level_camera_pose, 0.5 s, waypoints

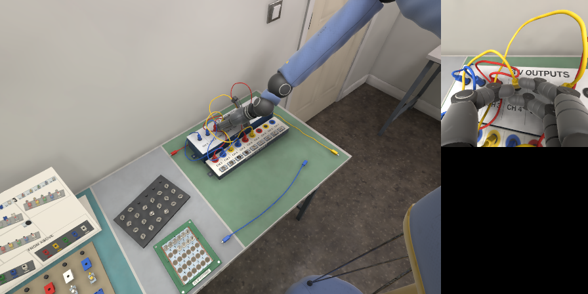R -17 826 781, -58 73 37, 70 21 68, 0, tips 0 -11 160, 15 16 163, -15 -1 156. Base. Camera 921, -3 79 62, 100 4 0
R496707445442573537570521568000t500500500i500500500m500500500 B500500500

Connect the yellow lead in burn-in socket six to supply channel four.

R496709446442573537570521568000t500521484i500475485m500492494
